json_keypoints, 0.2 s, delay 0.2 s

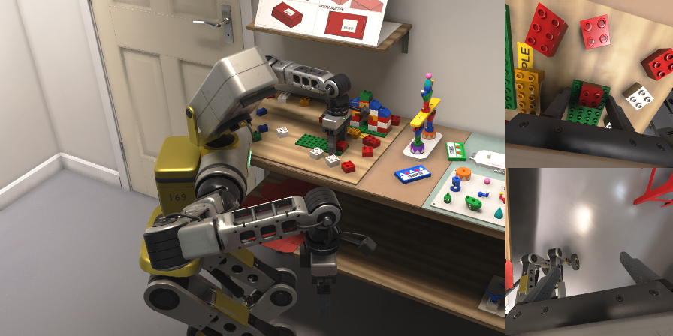R 291 -447 159, 0 0 -100, 0 -100 0, 110. L 353 322 22, 0 0 -100, -48 -88 0, 63. Base. Camera 277 -1372 1074, -10 83 -55, 99 7 -8
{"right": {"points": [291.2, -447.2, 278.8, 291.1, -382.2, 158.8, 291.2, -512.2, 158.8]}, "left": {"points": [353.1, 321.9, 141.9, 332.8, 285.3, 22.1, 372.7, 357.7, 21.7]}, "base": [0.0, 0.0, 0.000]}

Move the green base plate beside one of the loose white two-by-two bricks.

{"left": {"points": [352.3, 321.8, 141.4, 328.3, 278.8, 21.6, 375.4, 364.3, 21.3]}}
